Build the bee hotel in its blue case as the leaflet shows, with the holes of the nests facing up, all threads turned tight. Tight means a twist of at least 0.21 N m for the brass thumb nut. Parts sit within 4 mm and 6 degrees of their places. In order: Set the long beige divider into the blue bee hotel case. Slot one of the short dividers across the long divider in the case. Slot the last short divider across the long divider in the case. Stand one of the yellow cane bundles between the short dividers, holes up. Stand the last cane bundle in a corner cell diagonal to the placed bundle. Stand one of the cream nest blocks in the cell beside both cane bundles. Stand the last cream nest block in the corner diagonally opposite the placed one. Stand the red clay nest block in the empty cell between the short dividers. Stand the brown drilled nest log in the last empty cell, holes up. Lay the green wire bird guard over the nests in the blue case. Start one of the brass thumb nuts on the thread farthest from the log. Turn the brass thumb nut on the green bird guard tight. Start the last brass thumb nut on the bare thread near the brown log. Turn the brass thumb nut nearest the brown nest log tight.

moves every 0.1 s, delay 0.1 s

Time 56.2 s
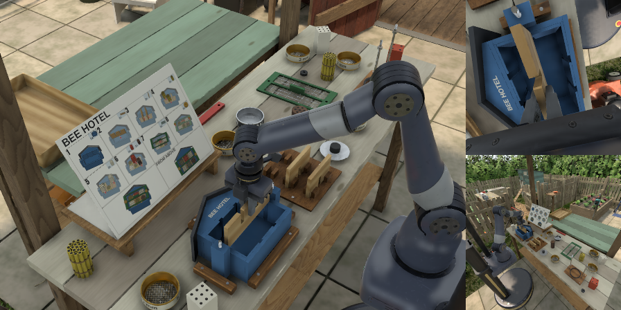C542 R508752473501600501581500442011e580649463

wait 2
R501499500
hold
R501498500
R501495500500499501500
R501495500
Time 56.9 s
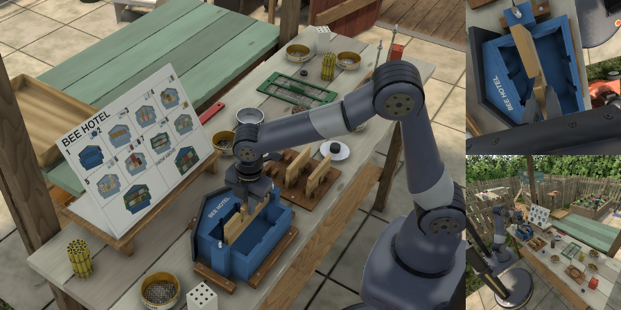C542 R508751474501600501581500442011e580649463

hold
R501502501
R501504501
R501505500
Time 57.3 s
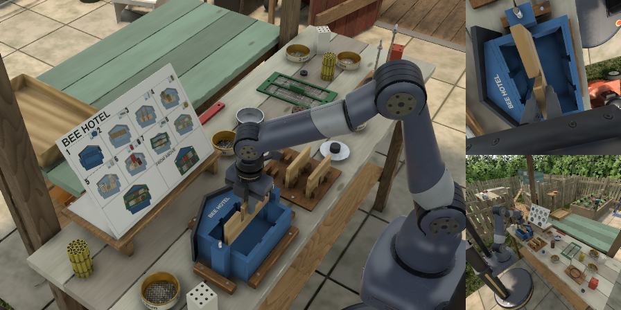C542 R508751474500600501582500442011e581649463

R501503500
hold
hold
R501504500
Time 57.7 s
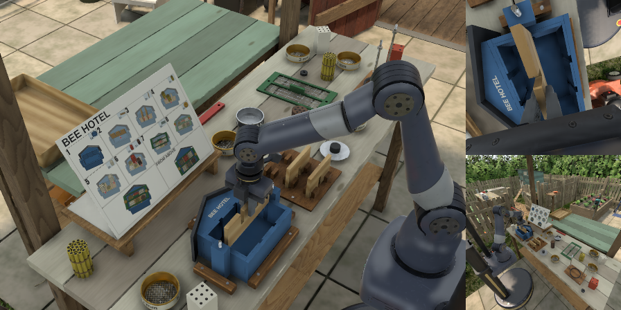C542 R508752474500600501582500442011e580649463

R501511500
R501517500
R501520501
R501522501
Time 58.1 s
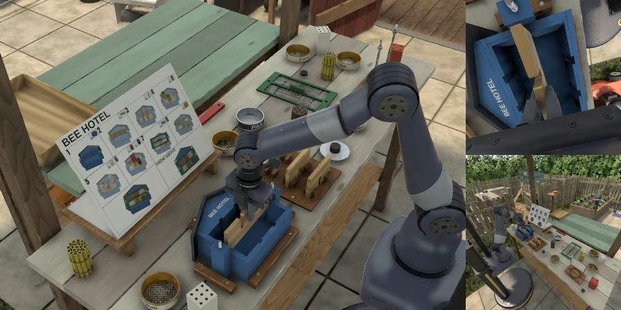C542 R508758473500600501582500442011e578651463

R501522501
R501520500
R501516500
R501511500
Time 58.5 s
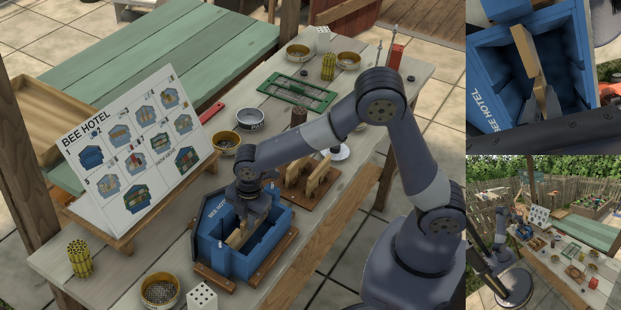C542 R508768474500600501582500442011e573654464

R501507501
R501504501
hold
hold
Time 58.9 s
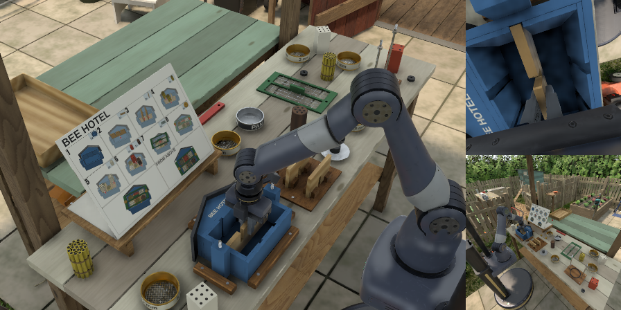C542 R508771474500600500582500442012e571655464

R501500500500500500513
R501498500
R501488501
R501477501
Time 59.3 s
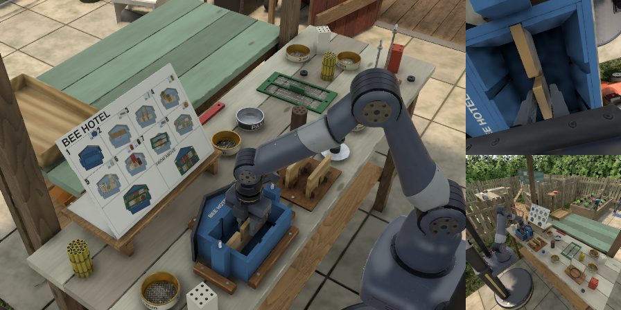C542 R508770474500600500582500442024e571655464

R502468501
R504463503
R511465512
R519471523500500500518
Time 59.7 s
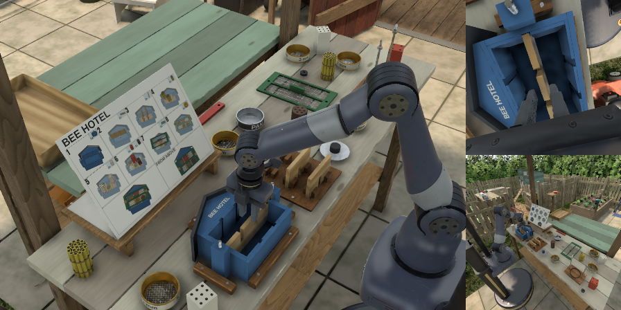C542 R509756475500600500582500442024e578650463

R525477532
R528482537
R529487541500499500500
R529491543
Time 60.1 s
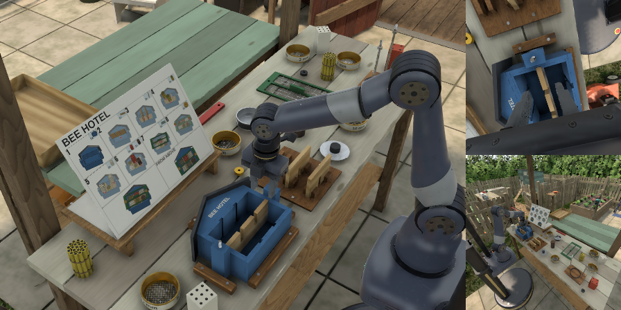C542 R520747489500600500582500442042e589646466

R527498543
R525505544
R524510544
R524511544
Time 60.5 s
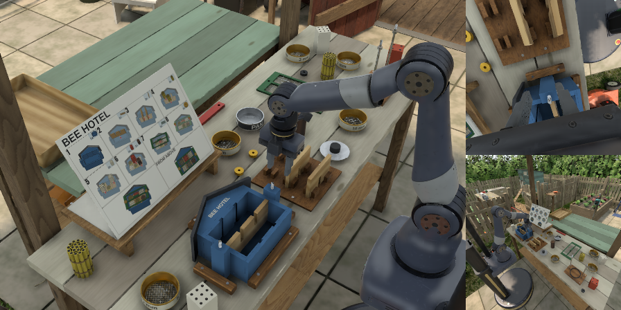C542 R531747508499600500582500443042e595644471

R524511542
R523511538
R520512531
R516512525
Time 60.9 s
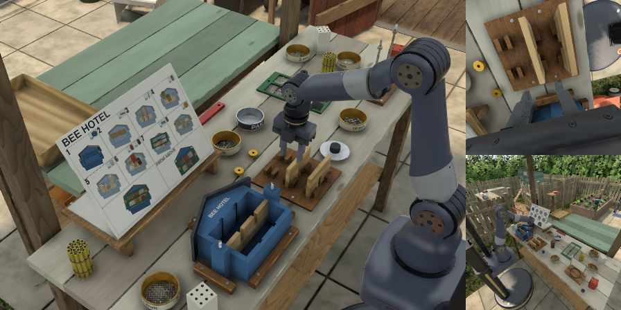C542 R542752526500600499582500443042e595646479

R511512517
R507512510
R503507504
hold
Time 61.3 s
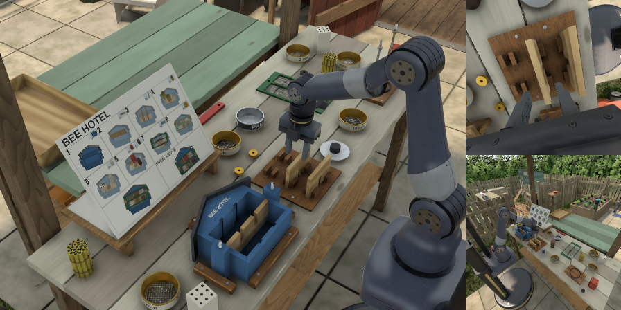C542 R546757533500600500582500443042e594648484

hold
hold
hold
R501506500
R500513500500501500500
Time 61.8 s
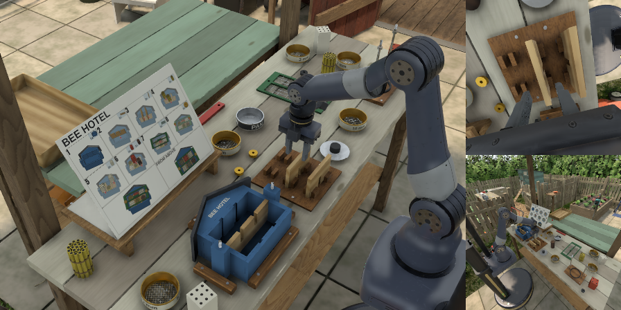C542 R546758533500600500582500443042e594648484

R500518500
R500521500
R501519500
R501515500
